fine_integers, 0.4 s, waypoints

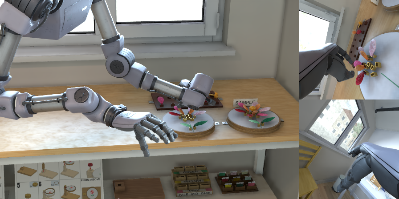R 406 -236 252, 67 -20 -71, 67 -25 70, 96, tips 15 -12 123, 26 105 124, 5 106 125, -16 106 122, -40 102 103. L 349 419 88, -56 16 -81, 2 -98 -20, 12, tips 13 -28 124, 22 -65 126, 5 -45 64, -12 -42 57, -28 -40 52. Base. Camera 669 -1424 930, -22 89 -41, 97 25 2
40572,-23558,25211,20035,14242,6173,9600,1502,-1205,12306,2592,10544,12443,500,10635,12532,-1610,10620,12174,-3972,10203,10318,34938,41945,8821,-28222,-1122,8644,1210,1321,-2793,12394,2209,-6541,12580,500,-4466,6433,-1170,-4227,5695,-2765,-3981,5190,0,0,0

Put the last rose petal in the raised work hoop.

40577,-23559,25231,20079,14271,6138,9600,1499,-1201,12307,2591,10539,12445,500,10631,12533,-1610,10615,12175,-3972,10200,10320,34928,41949,10161,-28208,-1133,8688,1253,1477,-2654,12494,2194,-6478,12584,500,-4315,7367,-1151,-3980,6559,-2746,-3815,5892,24,-33,4
